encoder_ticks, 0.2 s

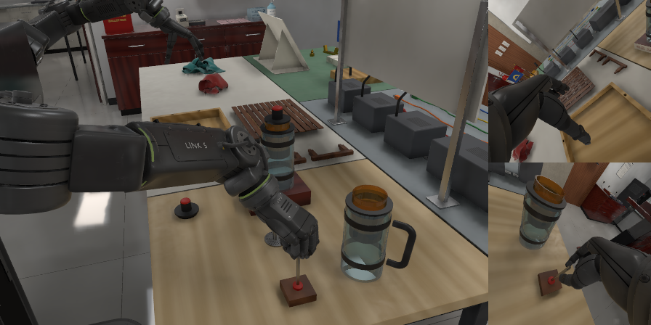R joints 101 57 -122 102 50 -64 108, 569 -335 900, 9 10 -99, 72 -70 0, 7, tips 13 25 105, 13 54 105, 5 36 63, -8 34 56, -18 33 50. L joints 136 83 -121 121 79 -71 40, 468 347 1082, 0 0 -100, -100 0 0, 81, tips 13 10 103, 18 -89 104, 3 -90 105, -11 -90 102, -24 -88 86. Torso joints 708. Base. Camera 391 -799 1328, 18 87 -47, 97 -23 -5
3198,2701,662,3211,2616,1324,3273,7,13,25,105,13,54,105,5,36,63,-8,34,56,-18,33,50,3597,2989,672,3423,2951,1244,2500,81,13,10,103,18,-89,104,3,-90,105,-11,-90,102,-24,-88,86,708,0,0,2048

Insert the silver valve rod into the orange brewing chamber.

3198,2701,662,3211,2615,1324,3273,5,13,28,105,13,52,105,5,36,63,-8,34,56,-18,33,50,3597,2989,672,3423,2951,1244,2500,81,13,10,103,18,-89,104,3,-90,105,-11,-90,102,-24,-88,86,708,0,0,2048
